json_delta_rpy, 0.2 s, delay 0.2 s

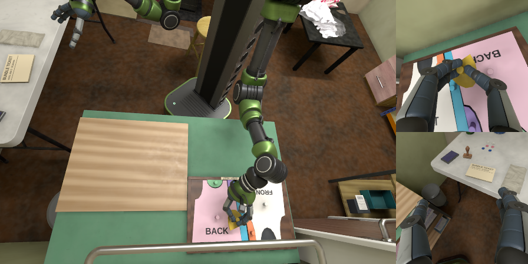R 569 -309 212, 78 -14 -62, -17 -98 0, 126, tips 0 -75 146, 12 74 147, -12 74 147. L 549 617 86, 48 56 -68, 49 -81 -32, 4, tips 0 12 145, 12 -8 146, -12 -11 147. Base. Camera 695 418 766, -37 -17 -91, -71 69 15

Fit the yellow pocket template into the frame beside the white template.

{"right": {"position": {"x": 0.0, "y": 0.4, "z": 0.1}}, "left": {"position": {"x": -14.3, "y": 41.1, "z": -2.7}, "rotation": {"roll": -0.3, "pitch": -0.2, "yaw": -4.5}, "grip": 0.00}}
